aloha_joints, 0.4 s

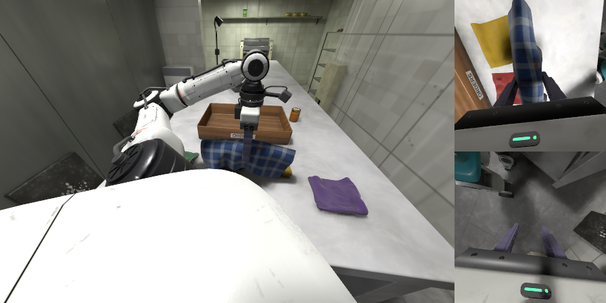R joints 113 70 -91 130 109 -100 -28, 320 -275 130, 0 0 -100, 100 0 0, 61. L joints 121 99 -98 122 98 -112 -4, 288 454 120, 0 0 -100, -47 -88 0, 62. Torso joints 398. Base. Head 72 38. Camera 97 82 439, 24 75 -62, 95 -31 0
[2.108, 1.728, -1.704, 2.123, 1.714, -1.948, -0.062, 0.48, 1.965, 1.223, -1.593, 2.276, 1.902, -1.747, -0.495, 0.48, 0.398, 0.000, 0.000, 0.000, 1.257, 0.663]

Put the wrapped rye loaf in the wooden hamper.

[2.097, 1.721, -1.659, 2.001, 1.661, -1.990, -0.193, 0.42, 1.965, 1.224, -1.593, 2.277, 1.902, -1.747, -0.495, 0.48, 0.398, 0.000, 0.000, 0.000, 1.257, 0.663]
